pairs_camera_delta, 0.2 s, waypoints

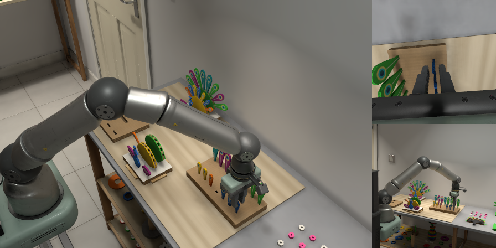R 153 228 1087, 0 76 65, -83 37 -43, 18. Camera 971, 0 -76 -65

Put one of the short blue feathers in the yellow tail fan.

position x=+0 y=+9 z=+8 rotation rx=+0.0 ry=+0.1 rz=+0.0
